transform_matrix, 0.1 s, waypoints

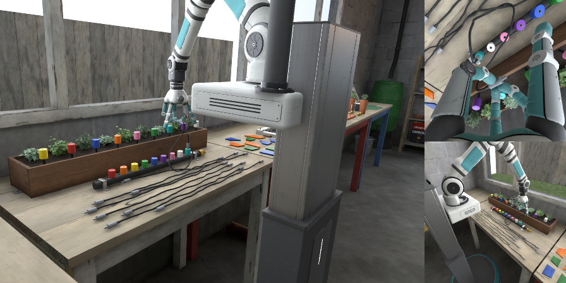R 571 -150 173, -1 0 -100, 100 2 -1, 9, tips 0 -13 132, 98 -32 141, 7 10 132, -7 11 132, -90 -29 145. Base. Camera -385 826 455, 59 -77 -25, -78 -62 5
matrix: -0.018 1.000 -0.006 0.571 1.000 0.018 0.003 -0.150 0.003 -0.006 -1.000 0.173; gripper: 0.009; thumb: 0.000 -0.013 0.132; index: 0.098 -0.032 0.141; middle: 0.007 0.010 0.132; ring: -0.007 0.011 0.132; little: -0.090 -0.029 0.145
base: 0.000 0.000 0.000

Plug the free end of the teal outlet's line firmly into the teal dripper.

matrix: -0.095 0.995 -0.005 0.630 0.995 0.095 -0.002 -0.149 -0.002 -0.005 -1.000 0.165; gripper: 0.000; thumb: 0.000 -0.004 0.126; index: 0.100 -0.032 0.140; middle: 0.003 0.004 0.126; ring: -0.004 0.004 0.126; little: -0.089 -0.029 0.145
